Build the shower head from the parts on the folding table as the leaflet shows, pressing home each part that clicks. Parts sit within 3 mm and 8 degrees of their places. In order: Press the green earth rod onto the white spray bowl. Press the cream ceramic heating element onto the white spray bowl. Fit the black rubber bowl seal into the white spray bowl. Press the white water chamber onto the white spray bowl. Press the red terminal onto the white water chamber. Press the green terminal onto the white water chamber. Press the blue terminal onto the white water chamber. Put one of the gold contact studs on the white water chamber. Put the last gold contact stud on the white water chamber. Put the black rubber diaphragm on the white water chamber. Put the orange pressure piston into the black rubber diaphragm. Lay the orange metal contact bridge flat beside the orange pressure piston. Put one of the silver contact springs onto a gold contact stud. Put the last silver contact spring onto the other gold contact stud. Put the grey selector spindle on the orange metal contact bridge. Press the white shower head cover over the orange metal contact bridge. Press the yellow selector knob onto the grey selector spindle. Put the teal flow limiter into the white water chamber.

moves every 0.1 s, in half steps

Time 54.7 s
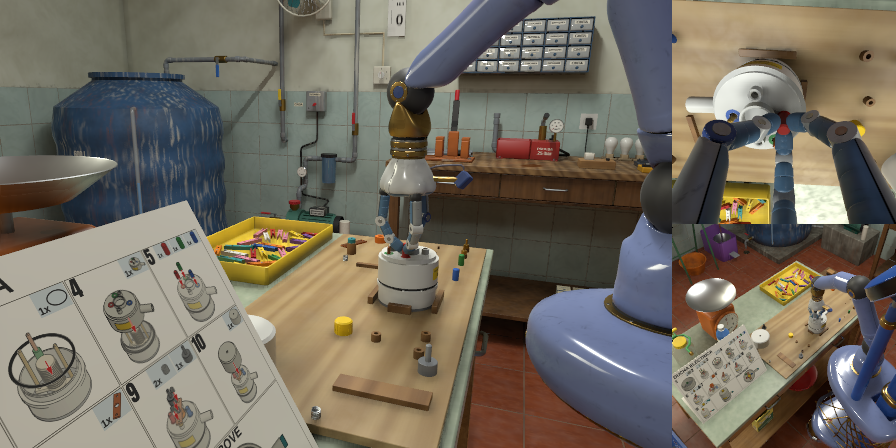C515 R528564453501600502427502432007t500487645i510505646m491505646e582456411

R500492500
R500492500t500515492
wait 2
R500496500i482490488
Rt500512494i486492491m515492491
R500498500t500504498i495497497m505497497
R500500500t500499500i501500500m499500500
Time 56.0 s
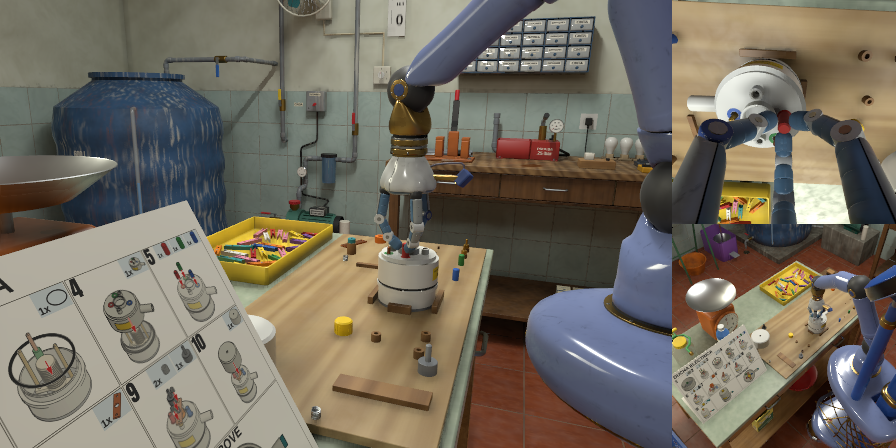C515 R528563453501600501427502432015t500483646i513507646m487507646e582456411

Rt500494500i507504500m493504500
Rt500495500m495503500
Ri505503500
hold
hold
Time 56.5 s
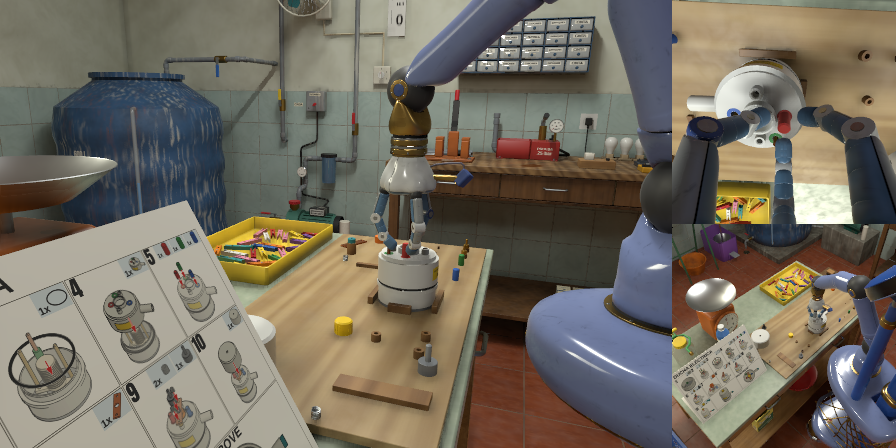C515 R528563453501600501427502432032t500476646i521512646m479512646e582456411

Rm499501500
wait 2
R503476503t500494500i505503500m495503500
R509458513
R530466540
R548492568498502499500
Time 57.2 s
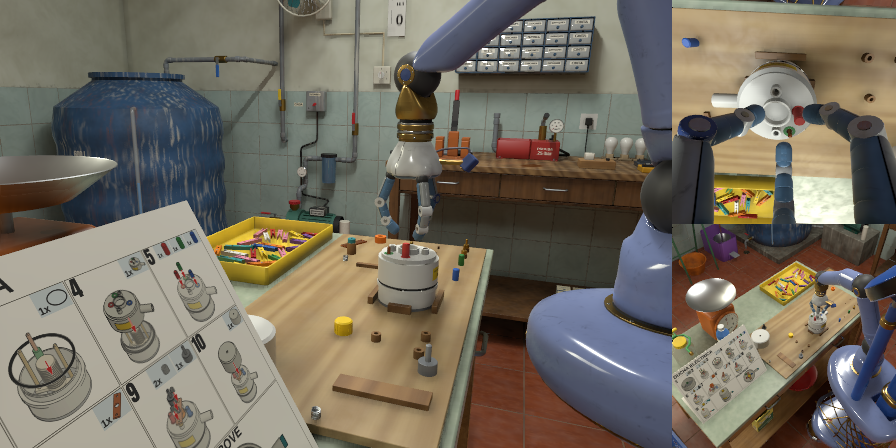C515 R532557459501600501426501432043t500471646i526515646m475514646e586454413

R555514582e489504524
R558526585e480510526
R558532581500500500500e477512531
R559536584e474516539
R556538580
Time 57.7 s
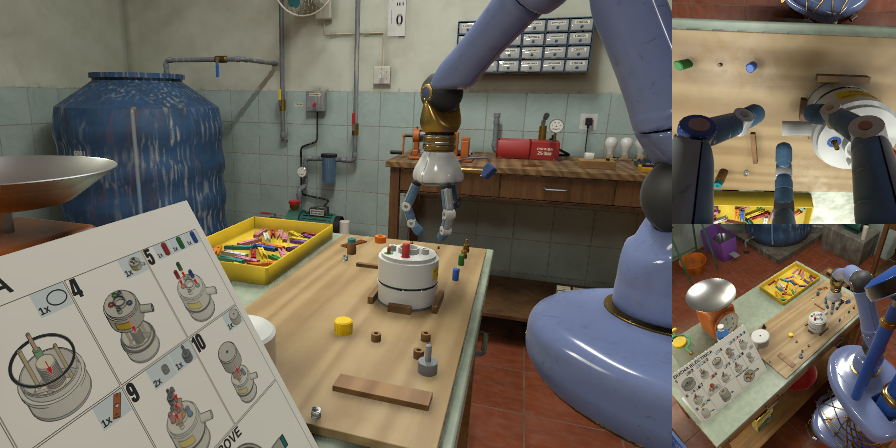C515 R547565481501600500426501433043t500470646i526515646m474515646e581457421

R556540580
R556540580
R556542580500502500500
R555544582
R551542576e484534565
